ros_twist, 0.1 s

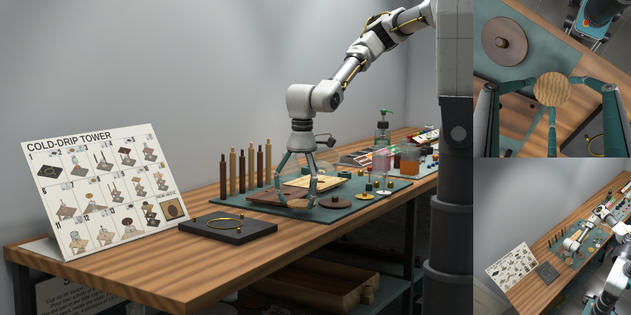R 447 -173 48, 0 1 -100, 18 98 1, 79, tips 0 -45 199, 41 24 200, -39 23 199. Base. Camera -185 1524 518, 43 -88 -19, -90 -44 0

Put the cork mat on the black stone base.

twist: {linear: {x: 0.083, y: 0.137, z: 0.015}, angular: {x: 0.00, y: 0.00, z: 0.00}}
gripper: {position: 0.064}
thumb: {thumb_x: 0.000, thumb_y: 0.000, thumb_z: 0.000}
index: {index_x: 0.000, index_y: 0.000, index_z: 0.000}
middle: {middle_x: 0.000, middle_y: 0.000, middle_z: 0.000}
cmd_vel: {linear: {x: 0.000, y: 0.000}, angular: {z: 0.00}}
